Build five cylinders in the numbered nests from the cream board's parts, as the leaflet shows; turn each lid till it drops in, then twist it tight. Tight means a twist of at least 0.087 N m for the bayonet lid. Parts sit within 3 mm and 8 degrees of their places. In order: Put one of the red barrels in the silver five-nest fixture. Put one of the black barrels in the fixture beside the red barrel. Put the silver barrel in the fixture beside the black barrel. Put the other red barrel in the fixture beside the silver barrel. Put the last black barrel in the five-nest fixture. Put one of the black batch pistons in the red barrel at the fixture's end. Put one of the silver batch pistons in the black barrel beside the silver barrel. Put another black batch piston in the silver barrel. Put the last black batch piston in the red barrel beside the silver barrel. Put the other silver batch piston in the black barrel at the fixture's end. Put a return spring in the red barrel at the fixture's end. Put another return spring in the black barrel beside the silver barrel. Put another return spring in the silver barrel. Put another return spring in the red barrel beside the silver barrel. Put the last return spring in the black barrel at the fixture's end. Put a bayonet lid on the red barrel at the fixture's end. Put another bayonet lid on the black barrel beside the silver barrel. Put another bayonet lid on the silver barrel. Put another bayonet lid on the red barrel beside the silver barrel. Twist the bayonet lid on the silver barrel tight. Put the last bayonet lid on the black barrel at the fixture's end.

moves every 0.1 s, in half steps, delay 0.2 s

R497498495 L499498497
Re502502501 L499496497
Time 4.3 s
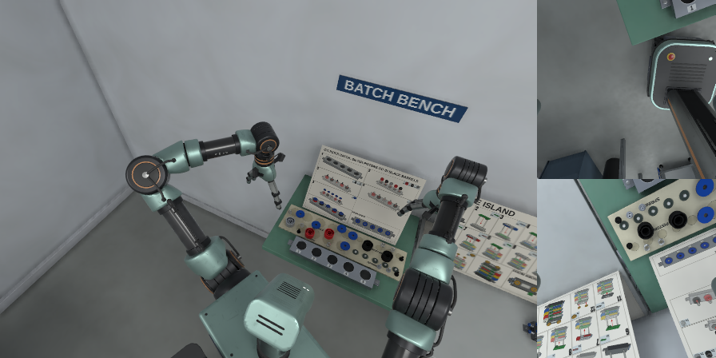C548 R620690370500600500438500578126t500425646i512574647m488574647e582658305 L499695408500600500563500422126t500575645i512426647m488426647e426641376

R499492496e498494499 L499490497
R499482496e500484500 L499482496e503482499
R500476494e502478501 L499474496e502474501
R498470493e502472501 L499468496e504468501
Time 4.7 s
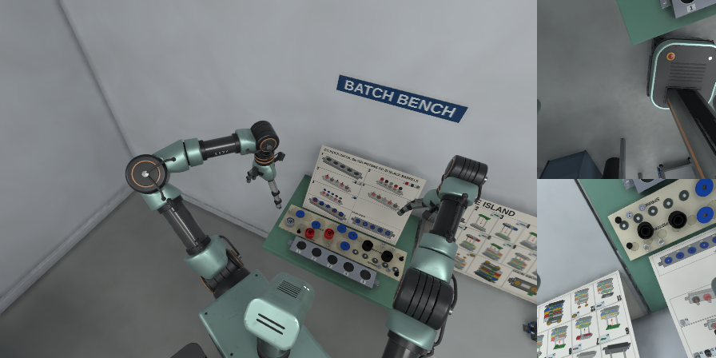C548 R620688371500600500438500578126t500425646i512574647m488574647e582656306 L499693408500600500563500422126t500575645i512426647m488426647e426639377

R497460495e502466501 L499460497e504460501
R497452495e503466503 L499454497e504454499
R499448496e505466504 L499448496e506448496
R499446496e502460501 L499444496e507444492
